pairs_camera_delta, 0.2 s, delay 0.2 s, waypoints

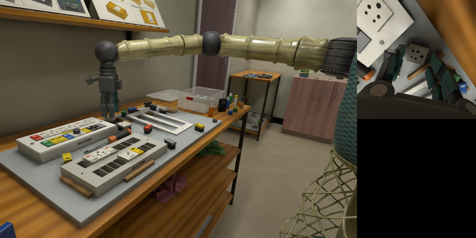R -282 -34 885, -5 94 34, 0 -34 94, 53. Base. Camera 1138, 5 -94 -34

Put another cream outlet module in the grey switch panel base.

position x=+0 y=+19 z=+5 rotation rx=+0.3 ry=-0.2 rz=-0.2 | base forward=+0 left=+0 turn_left=+0.0
